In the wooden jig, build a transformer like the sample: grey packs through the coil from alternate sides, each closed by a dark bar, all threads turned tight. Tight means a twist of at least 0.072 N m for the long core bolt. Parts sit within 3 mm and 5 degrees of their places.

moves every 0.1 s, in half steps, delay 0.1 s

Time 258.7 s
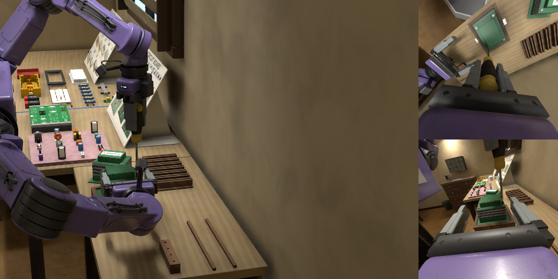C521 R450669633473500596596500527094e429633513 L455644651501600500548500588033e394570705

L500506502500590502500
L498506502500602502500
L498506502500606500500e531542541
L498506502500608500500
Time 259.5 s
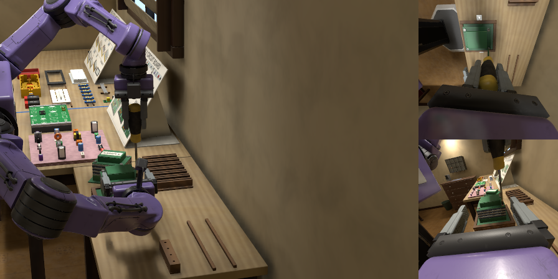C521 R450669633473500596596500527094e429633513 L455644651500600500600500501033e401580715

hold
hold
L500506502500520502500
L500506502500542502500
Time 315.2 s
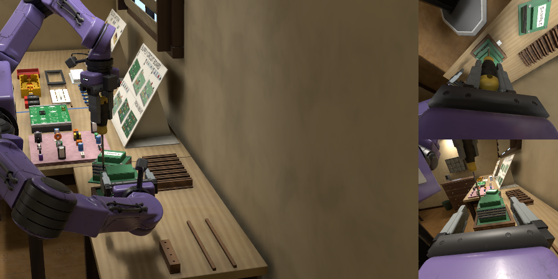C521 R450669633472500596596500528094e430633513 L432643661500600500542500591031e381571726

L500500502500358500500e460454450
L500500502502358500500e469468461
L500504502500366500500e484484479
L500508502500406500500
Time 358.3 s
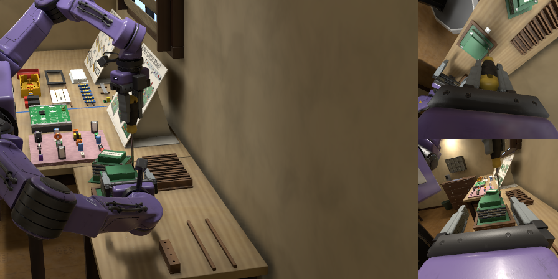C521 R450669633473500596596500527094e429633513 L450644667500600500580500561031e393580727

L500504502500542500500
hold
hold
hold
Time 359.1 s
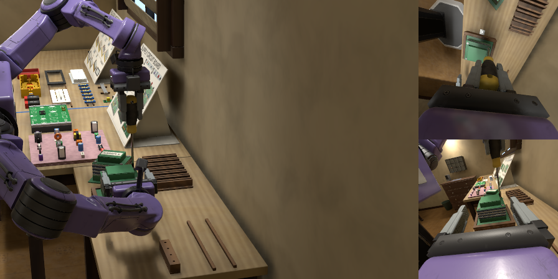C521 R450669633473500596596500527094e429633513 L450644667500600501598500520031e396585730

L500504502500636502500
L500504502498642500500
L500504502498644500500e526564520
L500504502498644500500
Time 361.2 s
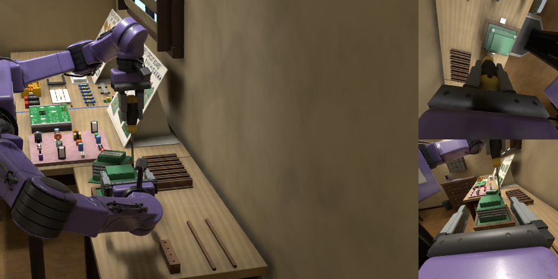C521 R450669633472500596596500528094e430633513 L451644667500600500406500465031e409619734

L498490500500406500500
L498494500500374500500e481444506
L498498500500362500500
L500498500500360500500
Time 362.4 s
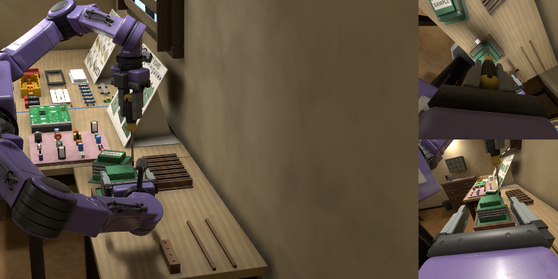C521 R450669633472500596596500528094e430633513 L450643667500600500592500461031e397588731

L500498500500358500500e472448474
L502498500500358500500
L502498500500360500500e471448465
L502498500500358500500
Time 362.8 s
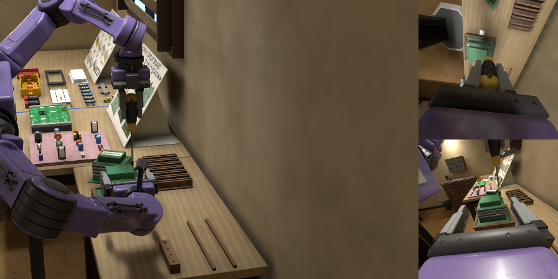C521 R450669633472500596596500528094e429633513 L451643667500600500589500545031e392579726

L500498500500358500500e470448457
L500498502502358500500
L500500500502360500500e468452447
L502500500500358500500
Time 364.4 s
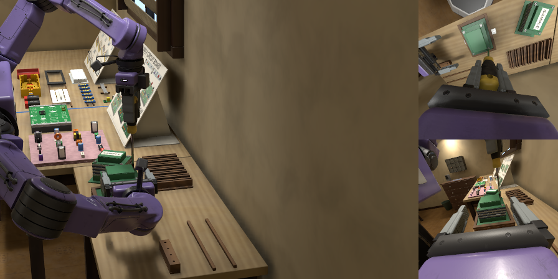C521 R450669633473500596596500527094e429633513 L451644666500600500542499591031e388572719

L498504502500638502500
L498504502500638502500
L498504504500638502500e531558541
L498504504500638500500
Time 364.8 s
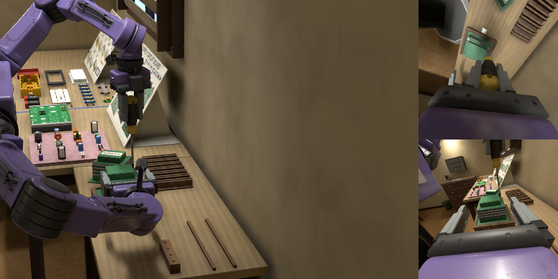C521 R450669633473500596596500527094e429633513 L450644666500600500595500530031e393580727

L500504504500638500500e531564535
L500504504500638502500
L500504504500640502500
L500504504500640502500e526560520
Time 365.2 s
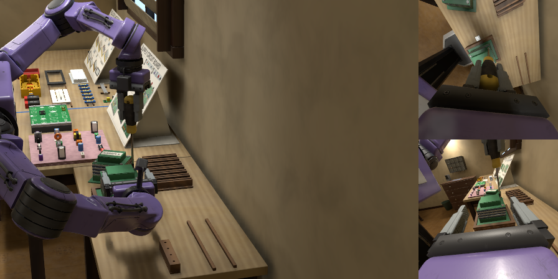C521 R450669633473500596596500527094e429633513 L450644667500600500587500450031e398590732

L500504502500638500500
L500504504500638500500
L500504504500638500500e525562510
L502504504500638502500
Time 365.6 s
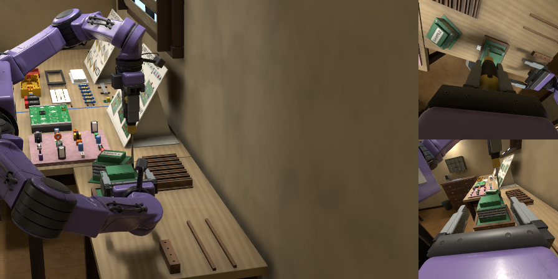C521 R450669633473500596596500527094e429633513 L450644667501600501522500402031e402600735

L502504504500638502500
L502504502500638502500e524564500
L502504502500638500500
L502504502498638500500
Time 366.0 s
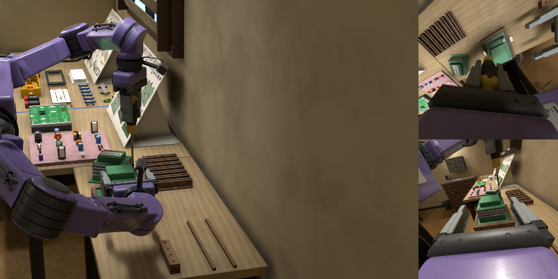C521 R450669633473500596596500527094e429633513 L450644667500600501443501418031e406610735

L502504502498630502500e518562496
L502504502498592500500
L500504502498548500500
hold
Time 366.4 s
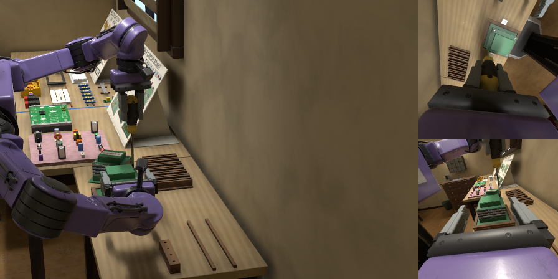C521 R450669633473500596596500527094e430633513 L451644667500600501407500464031e408617734

L500504500
L502504500500502502500
hold
hold
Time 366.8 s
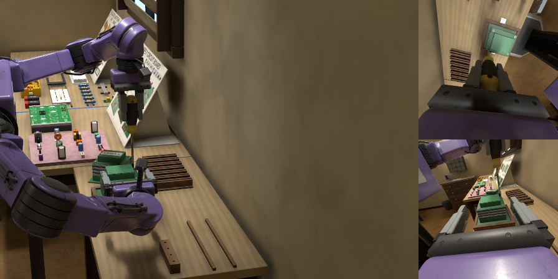C521 R450669633472500596596500528094e430633513 L451644667500600501406500466031e409618734

L500496500
L500490502498494500500
L500488500500454500500
L498490500500406500500
L498494500500374500500e479442506
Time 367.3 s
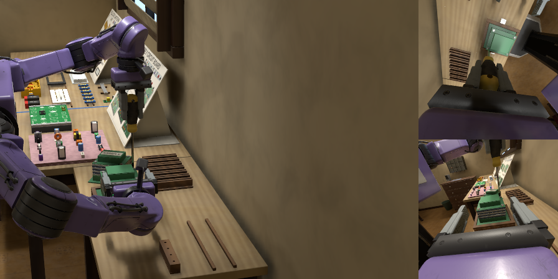C521 R450669633472500596596500528094e430633513 L451643667500600500412500452031e407613734

L498498500500362498500
L500498500500360498500e478446502
L500498500500358500500
L498498500500358500500
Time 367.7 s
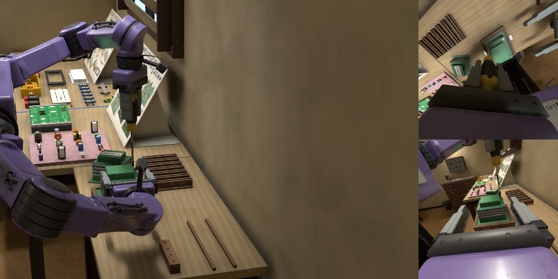C521 R450669633472500596596500527094e429633513 L450643667500600500476500403031e403603735

L498498500500358500500e474442494
L498498500500358500500
L500500500500358500500e475446486
L500500498500358500500
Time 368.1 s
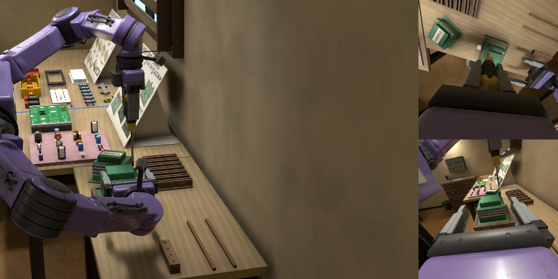C521 R450669633472500596596500528094e429633513 L450643667500600500559500419031e399592733

L500498498500358500500e474444478
L500498498500360500500
L500498500500360500500e472446472
L502498500500358500500
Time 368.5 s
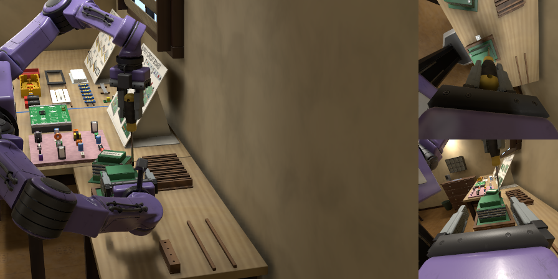C521 R450669633472500596596500528094e429633513 L450643667500600500600500493031e394582729

L502498500500358500500e471446461
L502498500502358500500
L502498500500358500500e470450453
L502498500500358500500
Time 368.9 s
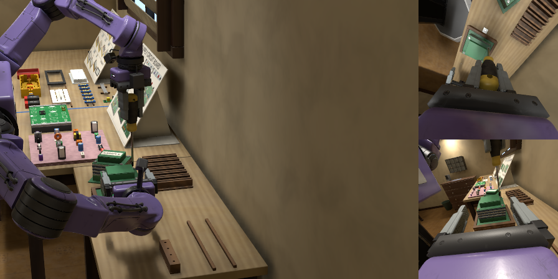C521 R450669633472500596596500528094e429633513 L451643667500600500570500571031e389573721

L502500502500358500500e468456447
L500500502500360500500
L500504502500368500500
L500508500500406500500
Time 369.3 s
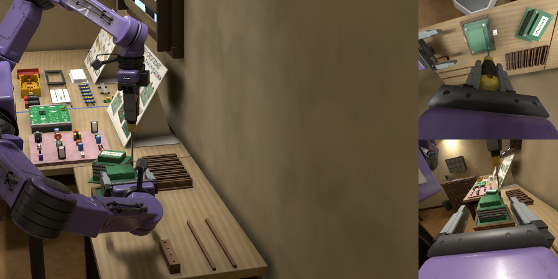C521 R450669633472500596596500528094e429633513 L451643667500600500491500600031e383565711

L500512500e496490480
Le502500498
L500508502500502500500
L498504502500524500500
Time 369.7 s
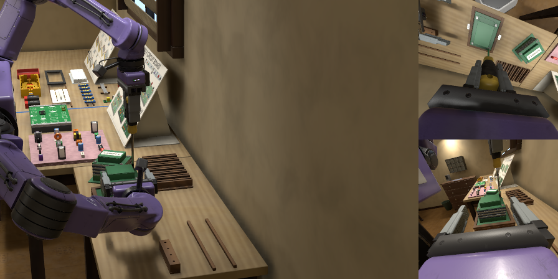C521 R450669633473500596596500527094e429633513 L451644667500600500461500592031e382564708

L498504500500550500500
L498504500500586502500
L500504500500612502500e531538555
L500504500500630502500
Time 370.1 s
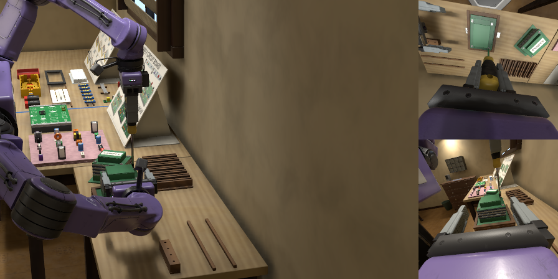C521 R450669633473500596596500527094e429633513 L451644667501600500494500600031e385567713

L498504502500636502500
L498504502500638502500e535554557
L498504502500638502500
L498504502500640502500
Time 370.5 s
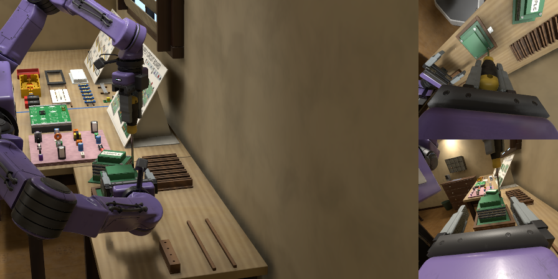C521 R450669633473500596596500527094e429633513 L451644666501600500568499574031e390575723

L498504504500640502500e532558543
L498504504500638500500
L500504504500638500500
L500504504500638502500e530560529
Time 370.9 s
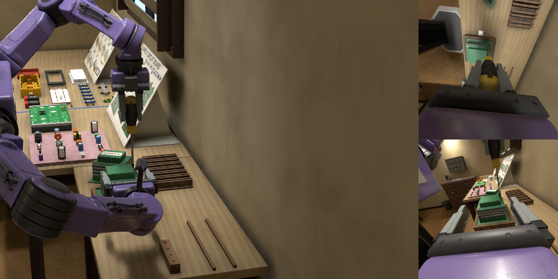C521 R450669633473500596596500527094e429633513 L450644666501600500600499500031e395584730

L500504504500638502500
L500504504500638502500e528564522
L500504504500638500500
L500504504500638500500
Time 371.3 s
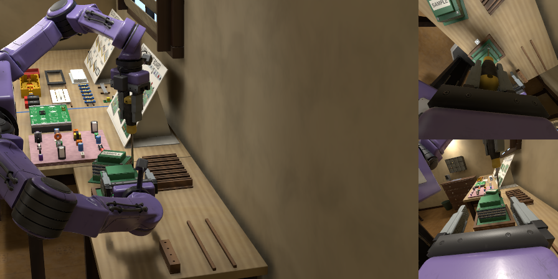C521 R450669633473500596596500527094e429633513 L450644667500600500567500426031e400594733

L502504504500638500500e525562512
L502504504500640502500
L502504504500638502500
L502504504498638500500e524564502
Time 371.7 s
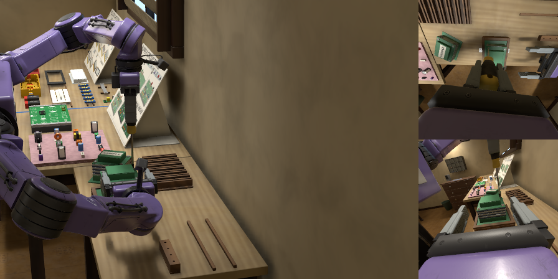C521 R450669633473500596596500527094e429633513 L450644667500600501491501400031e403603735

L502504502498638500500
L502504502498638500500e522568498
L502504502500630502500
L502504502500592500500
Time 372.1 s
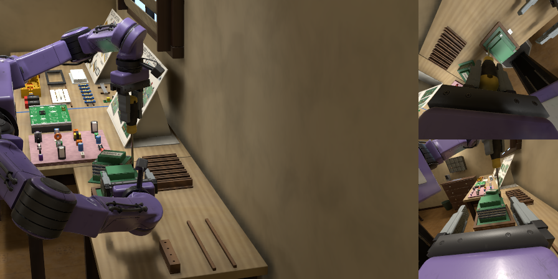C521 R450669633473500596596500527094e429633513 L450644667500600501421501439031e407614735

L502504502498550500500
L502504502498518500500
hold
L502504500
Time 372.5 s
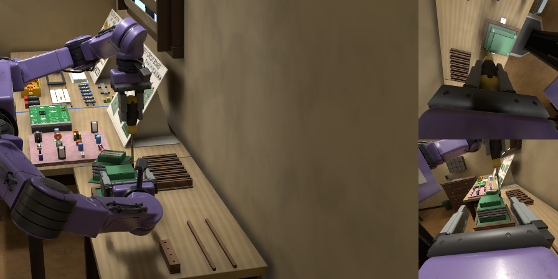C521 R450669633473500596596500527094e429633513 L450644667500600500406501466031e408616734

hold
L500496500
L500488502498492500500
L500488502498452500500e492478505
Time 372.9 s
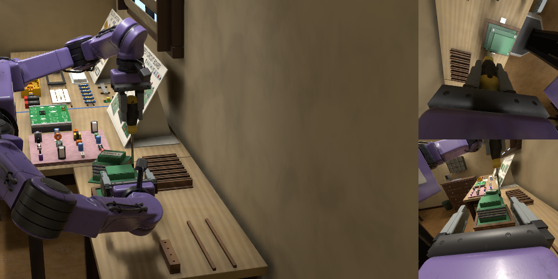C521 R450669633472500596596500528094e429633513 L450644667500600501406500466031e408615734

L500490502500406500500e485460507
L498496500500374500500e482448504
L498498500500362500500
L498498500500360500500
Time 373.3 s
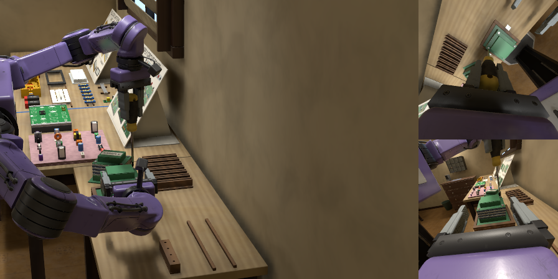C521 R450669633472500596596500528094e429633513 L450643667500600500438500421031e405607735

L500498500500358500500e476442498
L500498498500358500500
L500498498500358500500
L498498498500360500500e475442488
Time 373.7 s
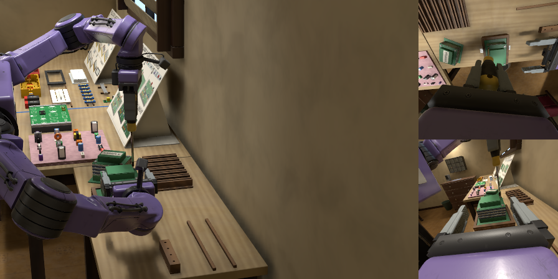C521 R450669633472500596596500528094e429633513 L450643667500600500520500402031e401596734

L500498500500360500500
L500500500500358500500e473446482
L500500500500358500500
L500498498502358500500e472444472
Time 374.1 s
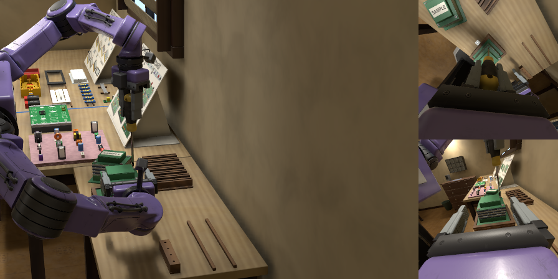C521 R450669633472500596596500528094e429633513 L450643667500600500588500452031e396586731

L500498498502358500500
L502498498500358500500
L502498500500358500500e469446461
L502498500500360500500
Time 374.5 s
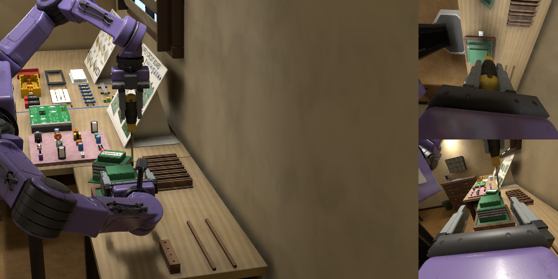C521 R450669633472500596596500528094e429633513 L450643667500600500593500536031e391576724

L500498502500360500500e470452453
L500498500500358500500
L500500500500358500500e469456443
L502500500500358500500
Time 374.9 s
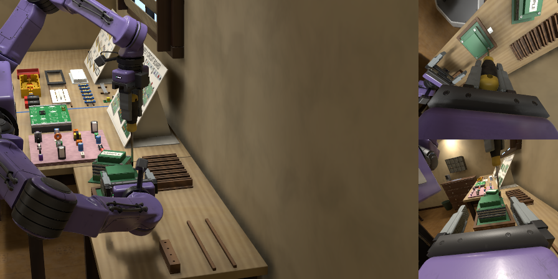C521 R450669633472500596596500528094e429633513 L451643667500600500534500594031e385568715

L502504502500366500500
L502508502500406500500
L500512502
hold
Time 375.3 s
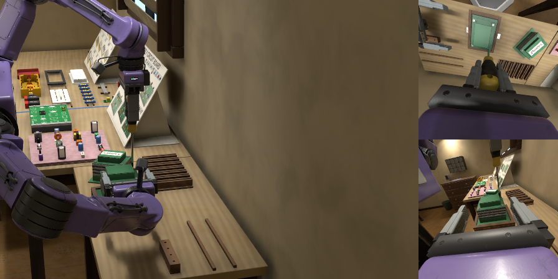C521 R450669633472500596596500528094e429633513 L451644667500600500464500593031e381563706

L498506500500502500500e505504506
L498504500500524500500
L498504500500550500500
L500504500500584502500
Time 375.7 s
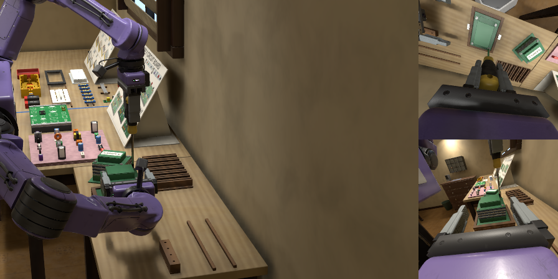C521 R450669633473500596596500527094e429633513 L451644667501600500468500595031e382564708

L500504500500612502500e529536555
L498504500500630502500
L498504502500638502500e535550563
L498504502500638502500
